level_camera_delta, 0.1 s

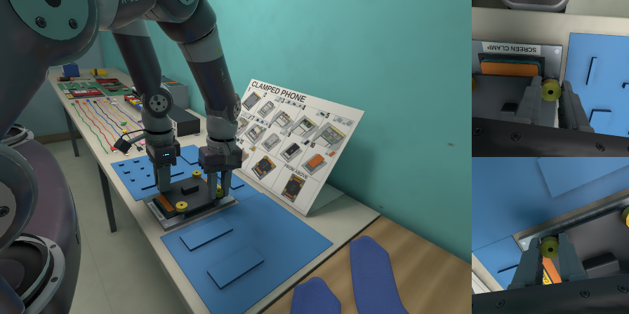R -16 376 537, 0 100 0, -90 0 -44, 24. L -164 378 558, 0 100 0, -52 0 86, 25. Base. Camera 421, 3 46 89, 100 -8 0

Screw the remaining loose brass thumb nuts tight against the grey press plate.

R500500500500559500476 L499500500500553500475 B500500500
